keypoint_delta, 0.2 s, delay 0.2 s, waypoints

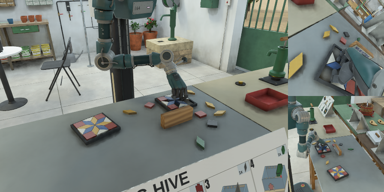R 170 496 956, 1 100 6, 45 5 -89, 18, tips 16 23 107, 17 70 108, 6 43 74, -9 40 64, -22 40 56. Base. Camera 1312, -1 45 89, 100 3 0

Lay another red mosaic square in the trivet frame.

R514462470494500511506502489t499492501i499509500m500500501r500500502l501499503 B500500500
